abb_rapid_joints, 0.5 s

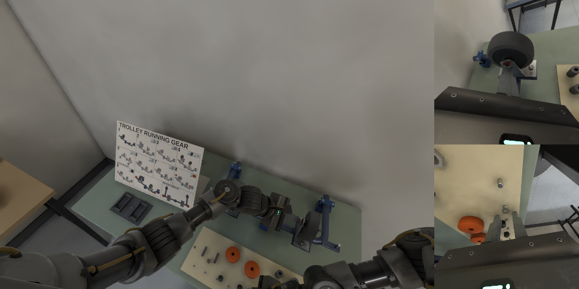R joints 46 28 -125 114 -8 -48 -125, 221 -77 20, 8 42 -91, -98 19 0, 24. L joints 27 -8 -43 67 -49 -26 155, 451 -213 136, 7 -83 -56, -83 26 -50, 0. Torso joints 926. Base. Camera 130 12 816, 68 10 -73, 15 -99 0
T_ROB_R: MoveAbsJ [46.4,28.3,-124.8,114.1,-8.5,-47.7,-124.6], vmax, fine, tool0;
T_ROB_R: g_MoveTo 24.3;
T_ROB_L: MoveAbsJ [26.9,-7.8,-42.7,67.2,-49.0,-26.4,155.1], vmax, fine, tool0;
T_ROB_L: g_MoveTo 0.0;
Set_torso [926.1];
Set_base [0.0,0.0,0.0];

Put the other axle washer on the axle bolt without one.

T_ROB_R: MoveAbsJ [46.0,28.0,-124.9,112.8,-8.3,-46.9,-125.2], vmax, fine, tool0;
T_ROB_R: g_MoveTo 12.3;
T_ROB_L: MoveAbsJ [26.9,-8.4,-43.0,66.7,-48.4,-26.6,154.7], vmax, fine, tool0;
